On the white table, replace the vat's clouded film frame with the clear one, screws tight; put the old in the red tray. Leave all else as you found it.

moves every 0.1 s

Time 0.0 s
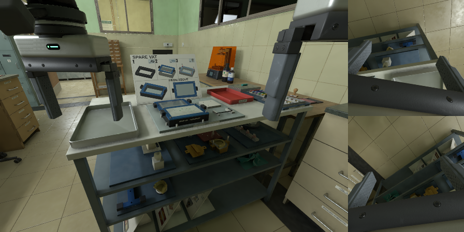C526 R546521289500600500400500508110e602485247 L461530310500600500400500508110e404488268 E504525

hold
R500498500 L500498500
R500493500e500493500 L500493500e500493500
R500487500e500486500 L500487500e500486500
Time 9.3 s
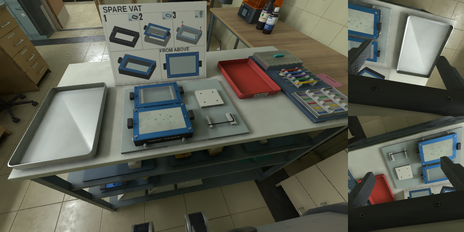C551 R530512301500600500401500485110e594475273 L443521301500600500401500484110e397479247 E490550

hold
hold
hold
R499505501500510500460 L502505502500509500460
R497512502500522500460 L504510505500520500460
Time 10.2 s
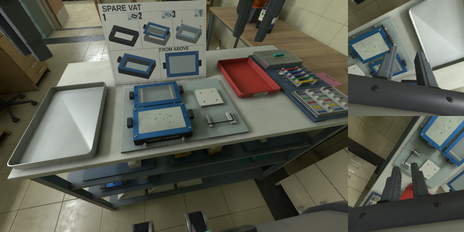C551 R528523302500600500415500552018e594477276 L447530306500600500411500546031e396484255 E490550

R493530504500557500500e497504508 L511527512500551500487e501514521
R493530505500557500500e496502507 L511526512500551500500e501516521
R493530505500556500500e496504509 L511526512500550500500e502517520
R494529504501556500500e496506512 L510526512500549499500e502516519
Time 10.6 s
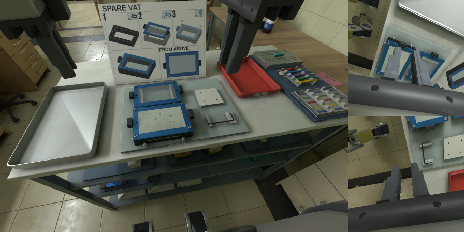C551 R524537304501600500493500600018e592478279 L452543311500600500475500597018e397491264 E490550

R493529503501556500500e493501508 L510526512500549500500e503516518
R493529504500557501500e488493502 L511526512501550500500e504517518
R493529504500556501500e489497505 L511526511500550500500e505518518
R494529504500555500500e488499508 L510525511500549500500e506517517
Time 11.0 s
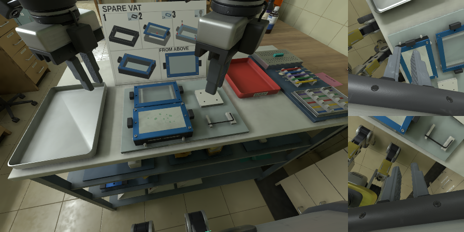C551 R522550306500600500569500573018e588477282 L457555316499600499547501588018e399498273 E490550

R494529505500555500500e490506514 L510525512500548499500e506517515
R493528504501555500500e490508515 L511525512501548499500e507517515
R493529504501555500500 L511526512501549500500e508518515
R493531504500556500500 L511526512500550500500e509520516
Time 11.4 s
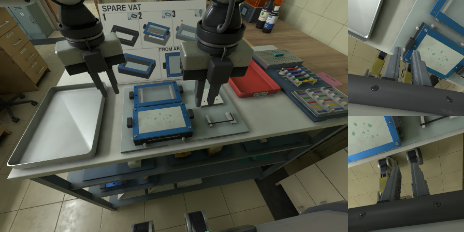C551 R519563308500600500600500499018e582478288 L461565321500600500594500535018e402505279 E490550

R493532505500556500500e482504514 L511528513500550500500e510520515
R492534505500555500500e492522525 L512531514501549500500e511519515
R492536506500553500500e497533530 L513532514501547500500e513519514
R492534505501550500500e493528525 L512530514500544500500e513519513
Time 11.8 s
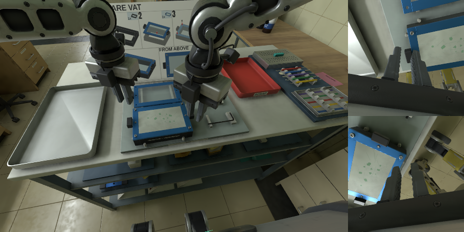C551 R515578310500600499569499428018e577486297 L467579327499600500594500465018e407514286 E490550

R494527504501540500500 L510523511500535500500e511515510
R496519502500528500500 L507516507500524499500e508511507
R498510501500515500500 L504509504501513499500
L501503502501505500500
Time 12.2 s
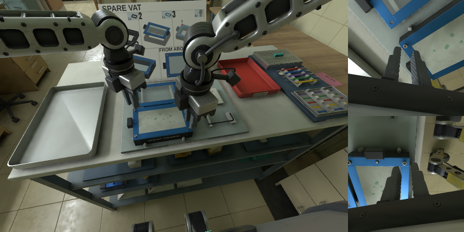C551 R514585311500600500540499408018e573490301 L469585330500600500579500438018e411519289 E490550

R500500500500501501500 L500500500
hold
hold
R499504501500504500500 L500504500500502500500
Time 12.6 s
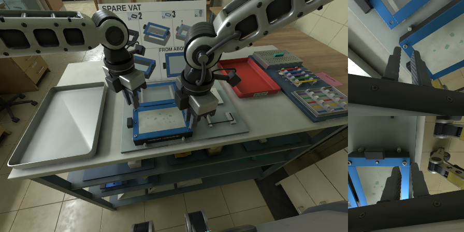C551 R514585311500600500539500408018e573490301 L469585330500600500578501437018e411519289 E490550

R500508501500508500500 L500508500500504500500
R500511501500511499500 L500512501500506500500
R500512501500512500500 L500512501500507500500
R500511501500512500500 L500511501500506500500
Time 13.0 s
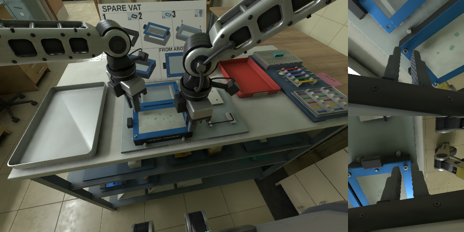C551 R514590312500600500523500403018e570491302 L469590330500600500572500430018e411522290 E490550

R500509500500510500500 L500509501500505500500
R500505500500506500500 L500505501
R500502500500498500482 L500502501500497500482
R500500500500475500500 L500500500500475500500
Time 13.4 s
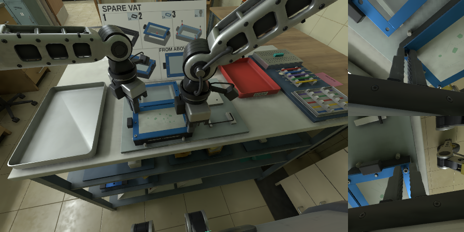C551 R514592312500600500522500402007e569491303 L469592331500600500574500433007e412523290 E490550

R500500500500452500500 L500500500500453500500e501496500
R500500500500442500500e516521508 L500500500500442500500
R500500500500440500500 L500500500500440500500
R500500500500439501500 L500500500500439500500e501496500
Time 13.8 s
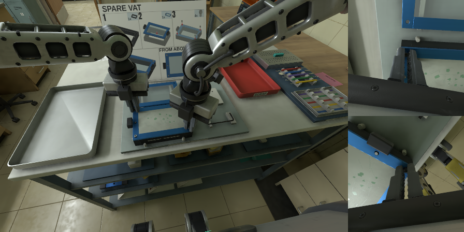C551 R514592312500600500588499453007e574498306 L469592331500600500599500511007e412522290 E490550

R500500500500439500500 L500500500500439500500
R500500500500440500500 L500500500500440500500e500495499
R500500500500440500500 L500500500500440500500
R500500500500440501500 L500500500500440500500e500495499
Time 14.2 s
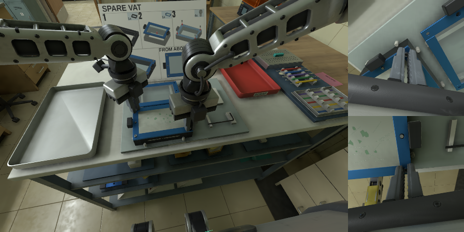C551 R514592312501600500592499539007e577503307 L469592331500600500553500585007e412520290 E490550

R500500500500440501500 L500500500500439500500
R500500500500439500500e503505501 L500500500500439500500e502494500
R500500500500439500500 L500500500500440500500
R500500500500440500500 L500500500500440500500e502494500
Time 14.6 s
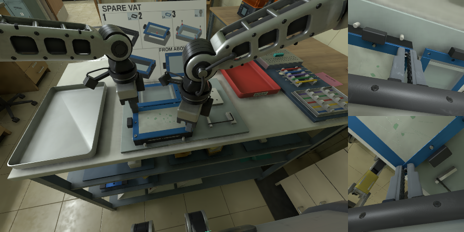C551 R514592312500600500526500596007e579505307 L470592331500600500467500594007e413518290 E490550

R500500500500440500500 L500500500500439500500
R500500500500439500500 L500500500500439499500e502494500
R500500500500439500500 L500500500500440499500
R500500500500440500500e501504501 L500500500499440500500e503494499
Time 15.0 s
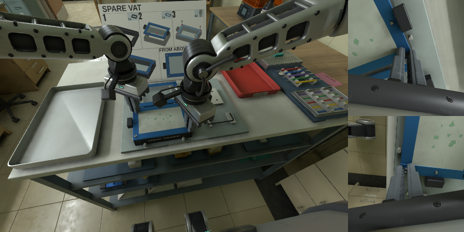C551 R514592312500600500441500581007e580509308 L469592331500600500406500533007e414516290 E490550

R500500500500440500500 L500500500499440500500
R500500500500440500500 L500500500500439500500e503491499
R500500500500440500500 L500500500500439500500
R500500500500439500500e499504501 L500500500500440500500
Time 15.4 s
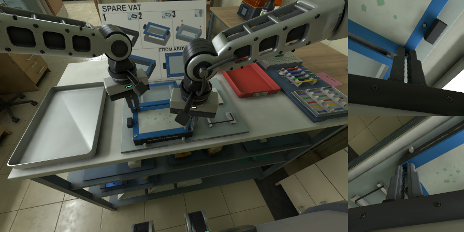C551 R514592312499600500400499505007e581511308 L469592331500600500415500447007e415512290 E490550

R500500500500439499500 L500500500500440500500
R500500500500439499500 L500500500500440500500e505490499
R500500500500440500500 L500500500500439500500
R500500500500440500500e501502500 L500500500500439500500
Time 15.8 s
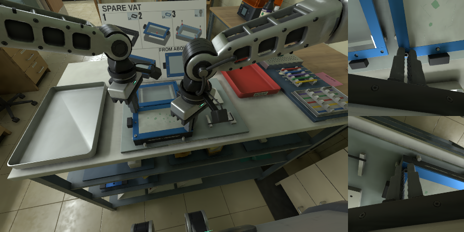C551 R514591312500600500434500425007e582513308 L469591331500600500489500401007e417509290 E490550

R500500500500444500500 L500500500500444500500
R500500500500464500500 L500500500500465500500e506492500
L500500500500487500500
R500500500500498500500
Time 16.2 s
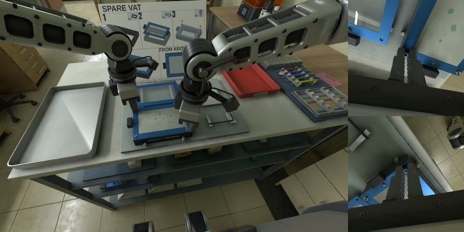C551 R514591312500600500472500404007e582513308 L469592331500600500532500405007e419506289 E490550

hold
R500500500500504500510 L500500500500504500510
R500500500500525500507 L500500500500525500507
R500500500500548500500e497497500 L500500500500548500500
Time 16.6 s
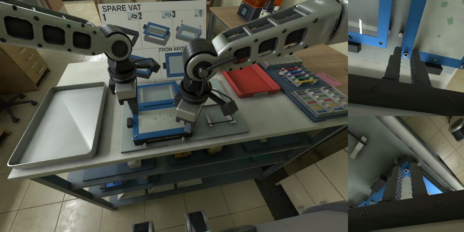C551 R514592312500600500449500414014e582513308 L469592331500600500507500400017e418507289 E490550

R500500500500558500500 L500500500500558500500
R500500500500560500500e498494499 L500500500500560500500e494509500
R500500500500561500500 L499500500500560500500
R500500500500561500500 L500500500500560500500e496507500
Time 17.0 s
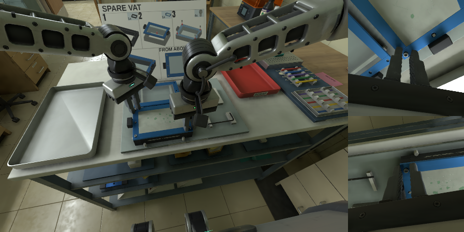C551 R514591312500600500401500486014e581511308 L469591331500600500427500432014e416511290 E490550

R500500500500560500500 L500500500500561500500
R500500500500560500500e498494499 L500500500500561500500
R500500500500560500500 L500500500500560500500e497506500
R500500500500560500500 L500500500500560500500
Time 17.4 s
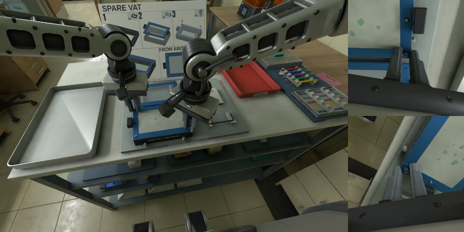C551 R514592312500600500427500568014e580509308 L470591331500600500401500515014e414514290 E490550

R500500500500561500500 L500500500500561500500
R500500500500561500500e498494499 L500501500500561500500e498505500
R500500500500560500500 L500500500501560500500
R500500500500560500500 L500500500501560500500
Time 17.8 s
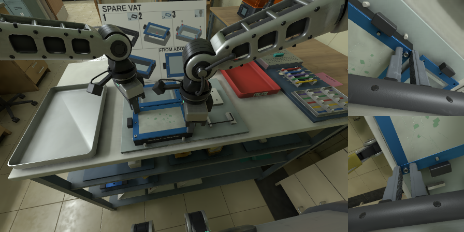C551 R514592312500600500508500600014e579507308 L469592331500600500450500587014e413517290 E490550

R500500500500561500500e496492498 L500500500500560500500e499505500
R500500500501561500500 L500500500500560500500
R500499500501560500500 L500499500500561500500e499503500
R500500500500560500500 L500500500500561500500
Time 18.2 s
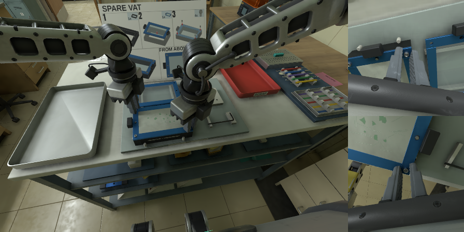C551 R514591312500600500583500556014e578504307 L469591331500600499537500593014e412519290 E490550

R500500500500560500500 L500501500501560500500
R500500500500560500500e495492498 L500501500501560500500e499503500
R500500500500561500500 L500500500500561500500
R500500500500561500500 L500499500500561500500
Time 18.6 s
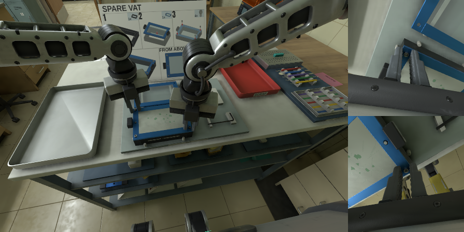C551 R514592312500600500595500469014e576501306 L469592331500600500596500529014e412521290 E490550

R500500500500560500500e493489497 L500500500500560500500e499503500
R499500500500552500486 L500500500500552500486
R500500500500511500500 L500500500500511500500
R500500500500466500500 L500501500500466500500e501496500
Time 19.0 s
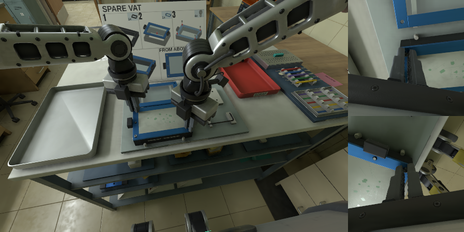C551 R514592312500600500570500429007e574498306 L469592331500600500598500481007e412523290 E490550

R500500500500444500500 L500501500500444500500
R500500500500439500500 L500501500500439500500
R500500500500439500500e505508502 L500501500500439500500e501496500
R500500500500440500500 L500501500500440500500
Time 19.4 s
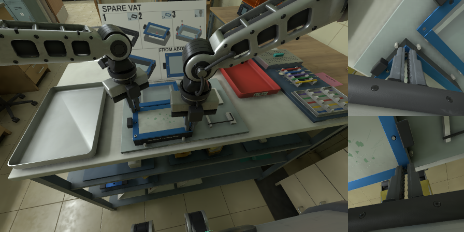C551 R514592312500600500598500518007e577502307 L469591331500600500571500571007e412521290 E490550

R500500500500440500500 L500501500500440500500
R500500500500439500500e504507501 L500501500499439500500e502495500
R500500500500439500500 L500501500499439500500
R500500500500440500500 L500501500500440500500
